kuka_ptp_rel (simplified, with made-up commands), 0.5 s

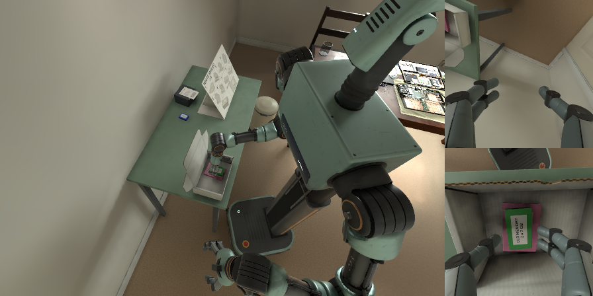R joints -17 -1 100 0 -81 -65, 321 -222 858, 3 3 -100, 43 90 4, 59, tips 0 -38 145, 12 38 146, -12 37 146. L joints -7 33 136 39 -92 -70, 428 252 1137, 42 -22 -88, 15 97 -17, 66, tips 0 42 146, 12 -41 147, -12 -41 146. Torso joints 927. Base. Camera 431 304 1906, -13 -52 -84, -98 18 5

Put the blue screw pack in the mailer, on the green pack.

R: PTP_REL {A1 -15.28, A2 16.39, A3 19.27, A4 9.91, A5 9.03, A6 3.23}
R: GRIP(59.9)
L: PTP_REL {A1 0.32, A2 -0.65, A3 -0.22, A4 -0.34, A5 -0.48, A6 -0.42}
L: GRIP(66.4)
